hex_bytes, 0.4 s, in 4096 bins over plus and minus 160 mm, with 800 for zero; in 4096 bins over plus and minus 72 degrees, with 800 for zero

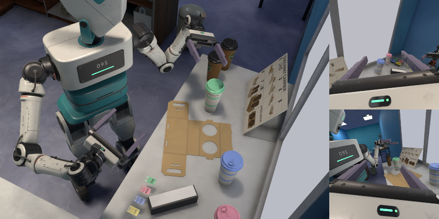R -88 978 740, 52 7 85, 78 35 -51, 128. L 244 930 1054, 27 7 -96, -90 -33 -27, 128. Base. Camera 1334, 4 77 64, 100 -5 0

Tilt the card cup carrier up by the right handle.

800800800800800800000800800800800800800000800800971
